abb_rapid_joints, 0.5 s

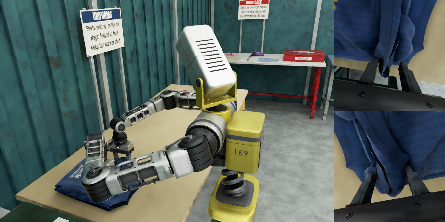R joints 86 14 -101 72 90 -77 -31, 506 -43 903, 0 0 -100, 100 0 0, 57. L joints 74 33 -80 89 76 -91 -36, 482 146 924, 0 0 -100, -100 1 0, 40. Torso joints 448. Base. Camera -169 885 1620, 39 -84 -37, -92 -40 -5
T_ROB_R: MoveAbsJ [85.5,13.5,-100.8,71.8,89.5,-77.4,-31.1], vmax, fine, tool0;
T_ROB_R: g_MoveTo 57.0;
T_ROB_L: MoveAbsJ [73.6,33.3,-79.6,89.2,76.4,-91.2,-36.2], vmax, fine, tool0;
T_ROB_L: g_MoveTo 39.5;
Set_torso [447.8];
Set_base [0.0,0.0,0.0];

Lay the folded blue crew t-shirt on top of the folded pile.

T_ROB_R: g_MoveTo 43.1;
T_ROB_L: g_MoveTo 29.5;
